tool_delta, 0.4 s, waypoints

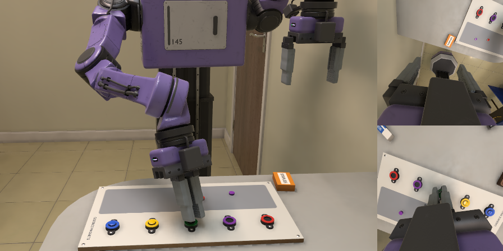R 8 350 526, 22 91 -34, -83 0 -56, 11. L 256 149 724, 0 100 0, -99 0 -17, 94. Camera 379, 0 33 94, 100 0 0

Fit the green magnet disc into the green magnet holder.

R498500505500500500489 L500500500
